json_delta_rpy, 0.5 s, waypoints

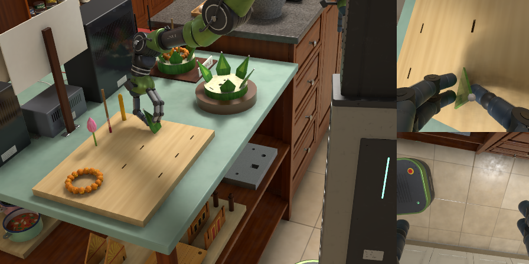R 563 71 188, 0 0 -100, 100 0 0, 126, tips 0 -75 146, 12 74 147, -12 74 147. L 192 657 56, -51 -35 -79, 9 89 -46, 14, tips 0 16 145, 12 -16 146, -12 -15 147. Base. Camera -1114 174 896, 81 21 -55, 20 -98 -7

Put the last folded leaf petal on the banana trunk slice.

{"right": {"position": {"x": 0.4, "y": 0.2, "z": -0.1}, "rotation": {"roll": 0.1, "pitch": -0.1, "yaw": 0.0}}, "left": {"position": {"x": -0.5, "y": -0.9, "z": -1.2}, "rotation": {"roll": 0.1, "pitch": 0.0, "yaw": 0.0}, "grip": 0.03, "thumb": {"thumb_x": 0.0, "thumb_y": -6.1, "thumb_z": 0.2}, "index": {"index_x": 0.0, "index_y": 6.2, "index_z": 0.1}, "middle": {"middle_x": 0.0, "middle_y": 4.9, "middle_z": 0.1}}}
